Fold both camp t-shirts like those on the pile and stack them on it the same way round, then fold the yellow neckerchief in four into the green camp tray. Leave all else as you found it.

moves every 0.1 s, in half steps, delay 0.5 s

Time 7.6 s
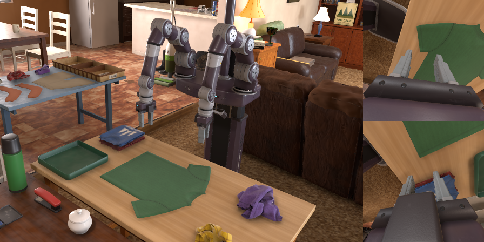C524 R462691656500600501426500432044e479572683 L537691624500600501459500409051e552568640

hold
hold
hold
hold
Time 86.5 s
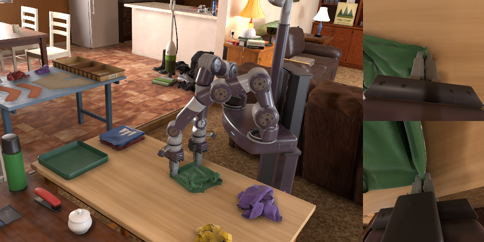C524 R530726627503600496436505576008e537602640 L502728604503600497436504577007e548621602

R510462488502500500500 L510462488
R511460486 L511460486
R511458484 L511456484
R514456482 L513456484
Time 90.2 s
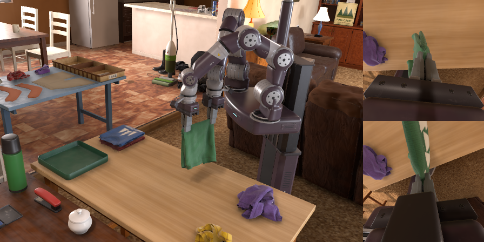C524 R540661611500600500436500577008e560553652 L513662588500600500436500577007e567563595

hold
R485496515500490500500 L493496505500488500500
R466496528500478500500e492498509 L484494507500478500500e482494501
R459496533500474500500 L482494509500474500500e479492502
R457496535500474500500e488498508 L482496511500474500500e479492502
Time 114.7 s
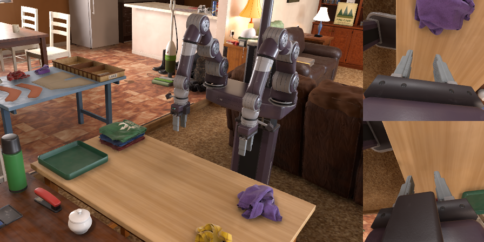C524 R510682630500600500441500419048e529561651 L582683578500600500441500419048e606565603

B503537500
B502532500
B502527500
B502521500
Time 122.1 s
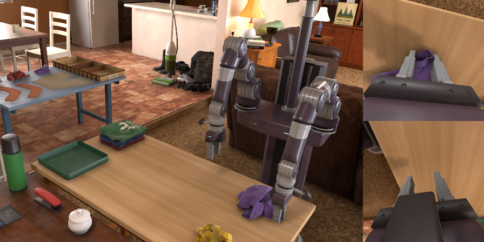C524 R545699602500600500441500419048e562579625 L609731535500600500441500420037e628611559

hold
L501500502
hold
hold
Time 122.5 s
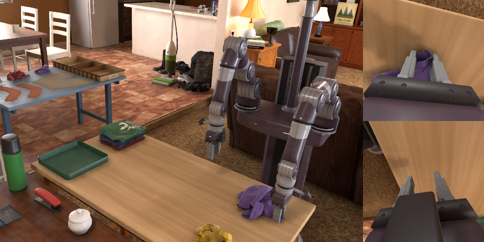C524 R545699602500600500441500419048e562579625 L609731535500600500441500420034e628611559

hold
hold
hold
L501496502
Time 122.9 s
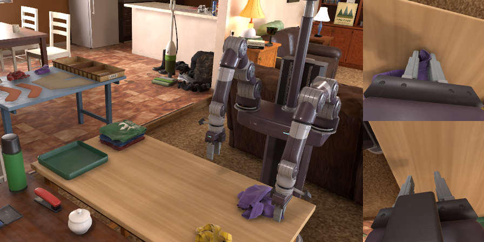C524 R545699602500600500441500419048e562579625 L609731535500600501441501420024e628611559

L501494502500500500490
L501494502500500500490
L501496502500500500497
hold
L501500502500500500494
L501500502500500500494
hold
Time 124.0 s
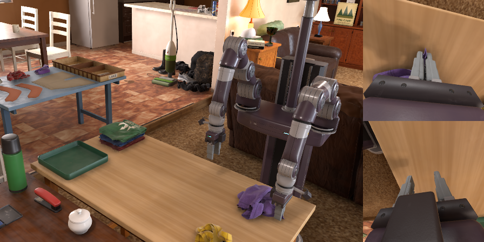C524 R545699602500600500441500419048e562579625 L609731535500600501441501420008e628610560

L479422515
L478424517500500500500
L478424517
L478424517500500500500
L476424518498500504500
L474426519495500506500
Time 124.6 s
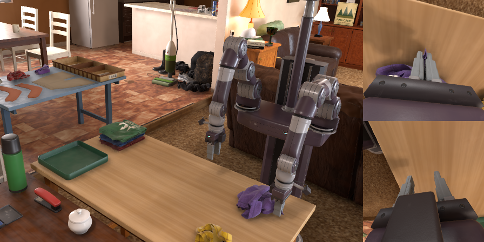C524 R545699602500600500441500419048e562579625 L607722536500600500441500420008e628602564

L473426520492500509500
L468426521491500512500
L469428523491500512500
L469428523490500513500
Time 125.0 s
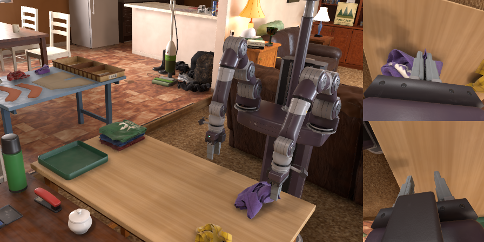C524 R545699602500600500441500419048e562579625 L602708539500600500441500419008e629593570

L469428523490500513500
L471428521490500513500
L474428519488500514500
L476426518486502518500
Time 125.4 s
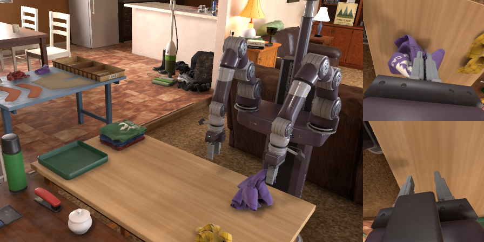C524 R545699602500600500441500419048e562579625 L596692543493600493441491419008e633582579

L476426515484502522500
L479428515483500525500
L481426514483500528500
L482426513481502529500
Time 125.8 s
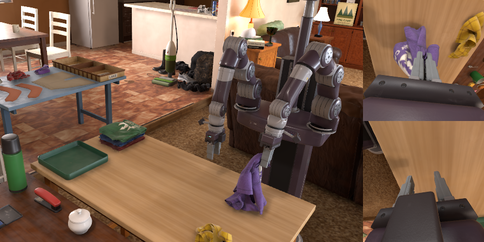C524 R545699602500600500441500419048e562579625 L589676548484598485443478421008e638573589

L484426512480502527500
Re502500499 L486430511482500526500e540480530
L490456507490500517500
L496486505
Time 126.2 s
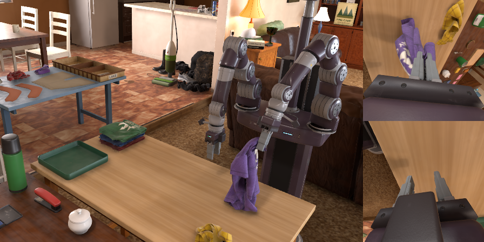C524 R545699602500600500441500419048e561579625 L584660551469591473448460425008e647566599

hold
hold
hold
R502496503 L501494502
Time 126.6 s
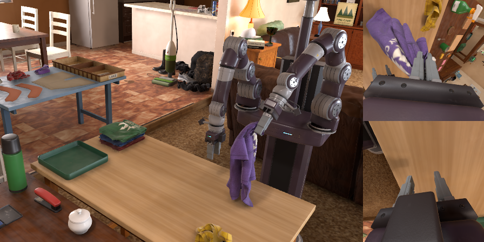C524 R545699602500600500441500419048e561579625 L580644553452578461457440432008e657562608

R501488502e500490500 L501488502e500490500
R501478502e499480498 L501480502e499480498
R501470502e499470498 L501470502e499468498
R501462502e499464498 L503460500e500462500
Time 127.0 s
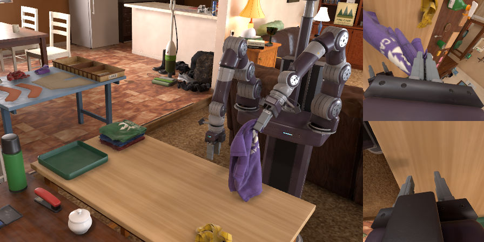C524 R545699602500600500441500419048e561579625 L579643553450577460459438433008e658561608

R503452500e501456502 L503452500e501458502
R503446500e504452505 L502444503e504454502
R501448502e504454505 L502446503e504456502
R501454502e501458502 L501456502e500460500
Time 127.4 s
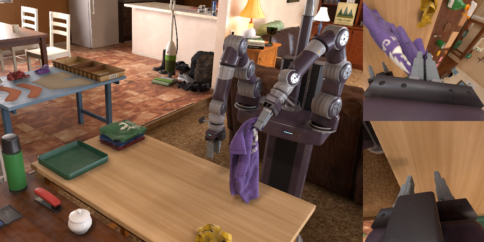C524 R545697602500600500441500419048e562576625 L579641553450577460459438433008e658559608

R501458502e500460500 L500458500e499460498
R500462500e499462498 L501460502498500501500e499460498
R501460502e499462498 L503460500e500460500
R501460502e499460498 L504460502e500460500
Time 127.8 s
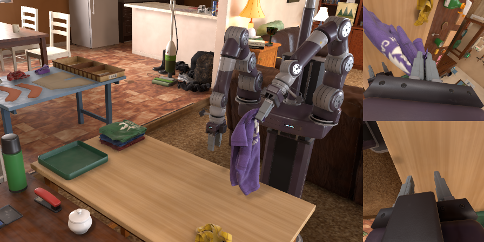C524 R545685602500600500441500419048e562564626 L579629553450577460459438433008e659548609

R501458502e500460500 L502458503e500460500
R501458502e500460500 L501458502e500462500
R503456500e500458500 L501456502e500460500
R503456500e500458500 L501454502e500456500
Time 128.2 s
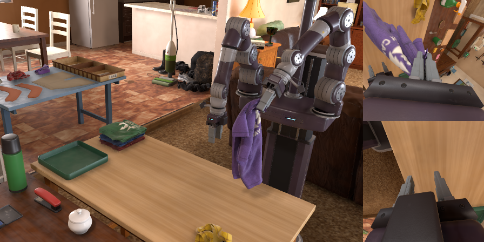C524 R545678602500600500441500419048e562558626 L579621553450577460459438433008e658541609

R501460502e499460498 L502460503e499458498
R501460502e499462498 L503460500e499460498
R501458502e500460500 L503458500e500460500
R502458503e500460500 L501458502e500460500
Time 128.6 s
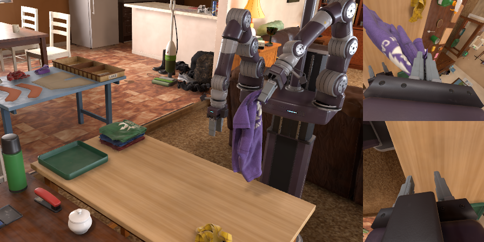C524 R545669602500600500441500419048e562549626 L579613553450577460459438433008e659532609

R502458503e500460500 L502456503e500460500
R501460502e499462498 L502458503e499460498
R501460502e499462498 L501460502e499460498
R501458502e500460500 L501458502e499460498
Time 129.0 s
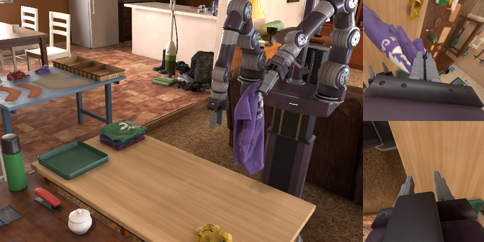C524 R545660602500600500441500419048e562540626 L579603553450576460459438433008e659523609

R503458500e500460500 L501458502e500460500
R503464500e498464497 L502464503e499462498
R501472502e494470492 L504474502e495466496
R501484502e495482494 L503482500e495478496
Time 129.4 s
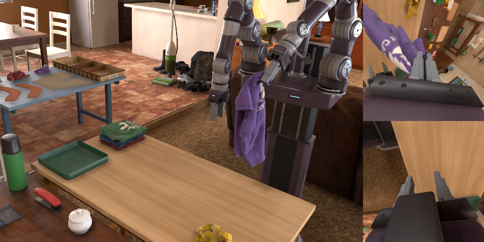C524 R545651602500600500441500419048e562531626 L579594553450576460459438433008e659514609

R501494502
hold
hold
hold
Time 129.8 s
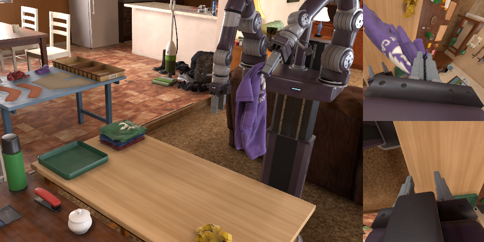C524 R545642602500600500441500419048e562522625 L579586553450577460459438433008e658506609

hold
L502498503
hold
hold
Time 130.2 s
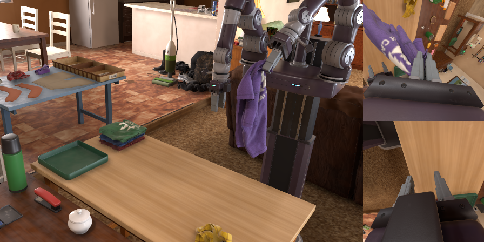C524 R545641602500600500441500419048e561520624 L579584553450577460459438433008e658503608

hold
hold
hold
hold
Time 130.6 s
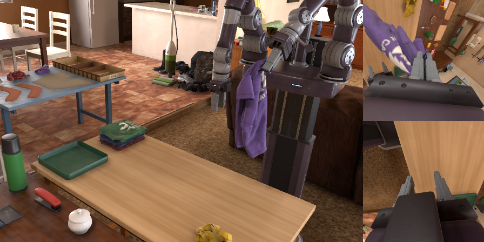C524 R545641602500600500441500419048e561520625 L579584553450576460459438433008e658503608

hold
hold
hold
hold
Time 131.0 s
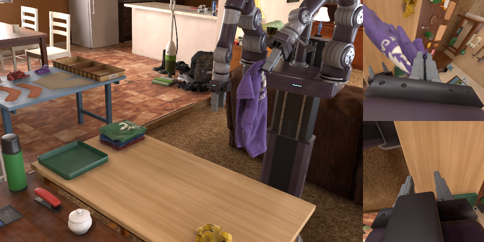C524 R545641602500600500441500419048e561520625 L579584553450577460459438433008e658503608

hold
B500498500
B500491500
B501482500
B501473499
B501465499
B502457499
B502450499
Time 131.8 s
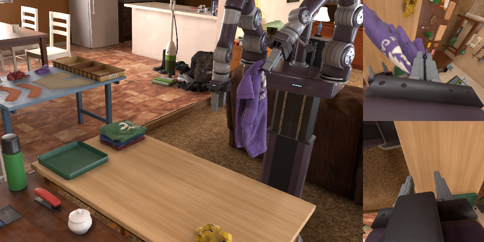C524 R545641602500600500441500419048e561520625 L579584553450576460459438433008e658503609

B502445499
B502441499
B502437498
B503434498
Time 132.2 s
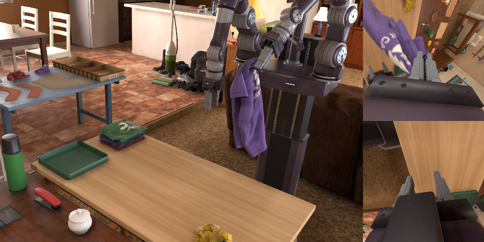C524 R536640608500600500441500419048e552520631 L570584559449576460459438433008e648503615

B503434498
B502434499
B502436499
B503439499
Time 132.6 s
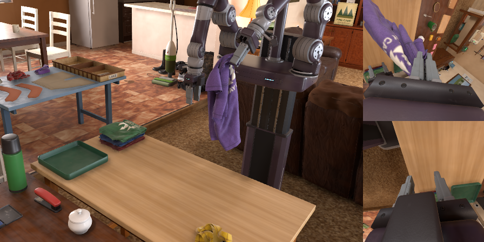C524 R516641621500600500441500419048e532520644 L550584573449576460459438434008e628503628

B503442498
B502447498
B501454499
B501461499
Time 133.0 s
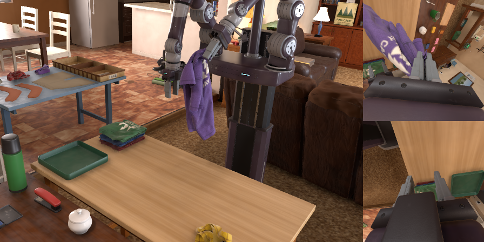C524 R491641638500600500441500420048e508520661 L525584589449577460458438434008e604503644

B501469499
B501478500
B501487500
hold
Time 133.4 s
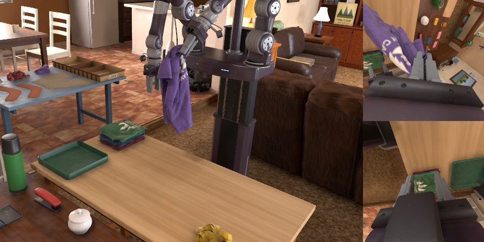C524 R469641653500600500440500420048e486520675 L502584604449577460458438434008e583503658

hold
hold
hold
hold
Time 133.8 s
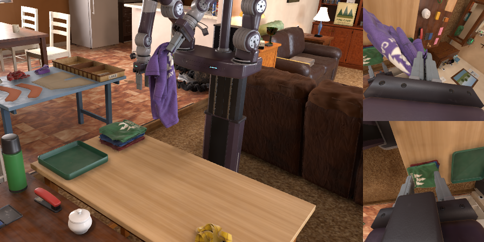C524 R457641662500600500440500420048e474520684 L490584613449576460458438434008e570503666

hold
hold
hold
hold
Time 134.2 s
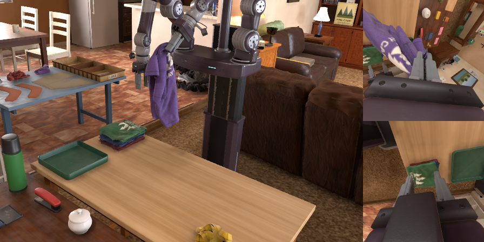C524 R457641661500600500440500420048e474520684 L491584612449577461458438434008e570503666

hold
hold
R501502502 L502502503
R501514502e500516500 L501512502e499514498
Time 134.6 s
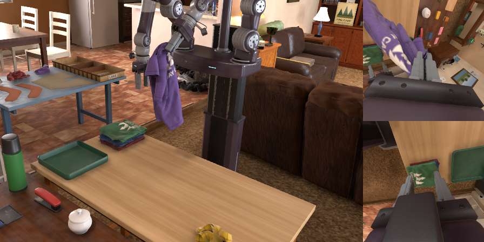C524 R457641662500600500440500420048e474520684 L490584613449577461458438434008e570503666

R501526502e501530502 L501526502e500530500
R501536502e501538502 L501538502e500542500
R501546502e496546495 L501546502e497544500
R502550503e495548494 L502550503e496544498
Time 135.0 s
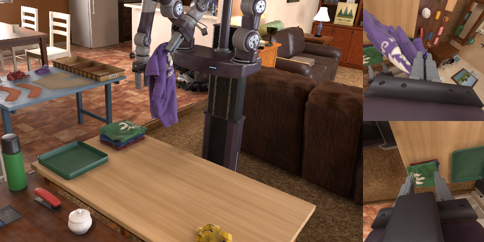C524 R457641661500600500440500420048e474520684 L490584612449576461458438434008e570503666

R501544502e498544497 L502542503e499540498
R501538502e500540500 L502538503e500540500
R503536500e500540500 L501538502e500540500
R503538500e500540500 L501538502e499540498
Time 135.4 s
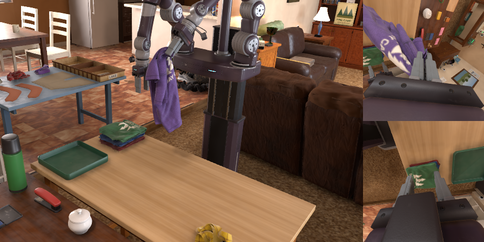C524 R457646661500600500440500420048e473526684 L490590612449577461458438434008e570508666

R501538502e500542500 L503536500e500540500
R501538502e501540502 L504536502e501540502
R501538502e500542500 L502538503e500542500
R501538502e500542500 L501540502e500542500
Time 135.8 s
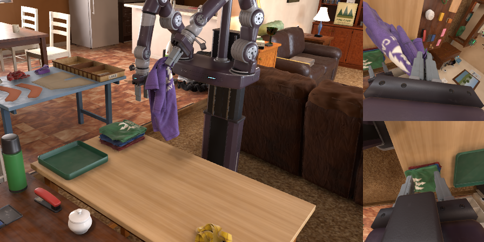C524 R457657662500600500440500420048e473536683 L490601613449577461458438434008e569518666

R501538502e500542500 L501538502e500542500
R501540502e500542500 L501538502e500542500
R501534502e502538503 L501534502e501540502
R503522500e505528506 L502524503e504534502
